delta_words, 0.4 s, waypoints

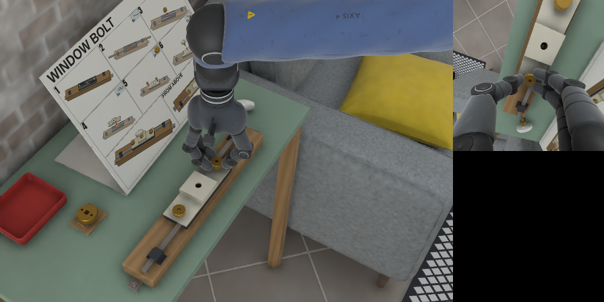R -16 923 738, 0 100 0, -97 0 25, 14, tips 0 -19 176, 15 18 177, -15 18 177. Base. Camera 992, 0 77 64, 100 0 0

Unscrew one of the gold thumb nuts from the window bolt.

R left 2 away 1 ccw 47 close 14t500513495i500492497m500492497 B500500500
